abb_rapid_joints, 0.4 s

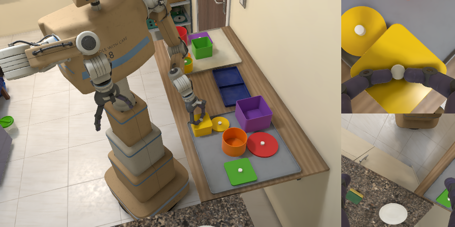R joints 127 27 -104 108 -84 32 79, 351 -210 1316, 0 0 -100, 0 100 0, 126, tips 0 -74 146, 0 74 147. L joints 10 16 -47 99 27 -82 127, 389 199 968, 40 11 -91, 28 -96 1, 13, tips 0 15 127, 0 -15 128. Torso joints 744. Base. Camera 1059 -478 2095, -54 40 -74, 67 74 -9
T_ROB_R: MoveAbsJ [126.9,27.0,-103.6,108.3,-83.6,32.2,79.1], vmax, fine, tool0;
T_ROB_R: g_MoveTo 126.1;
T_ROB_R: Set_thumb [0.0,-74.4,146.1];
T_ROB_R: Set_index [0.0,73.6,146.7];
T_ROB_L: MoveAbsJ [10.0,15.8,-46.6,99.2,27.3,-82.3,126.6], vmax, fine, tool0;
T_ROB_L: g_MoveTo 13.1;
T_ROB_L: Set_thumb [0.0,15.0,127.3];
T_ROB_L: Set_index [0.0,-14.7,127.8];
Set_torso [743.9];
Set_base [0.0,0.0,0.0];

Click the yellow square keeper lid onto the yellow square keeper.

T_ROB_R: MoveAbsJ [127.2,27.3,-103.3,108.9,-83.7,32.3,79.7], vmax, fine, tool0;
T_ROB_L: MoveAbsJ [11.4,18.1,-48.1,103.8,28.8,-87.3,127.0], vmax, fine, tool0;
T_ROB_L: g_MoveTo 0.0;
T_ROB_L: Set_thumb [0.0,5.1,123.4];
T_ROB_L: Set_index [0.0,3.4,119.9];
Set_base [-0.1,0.2,0.0];
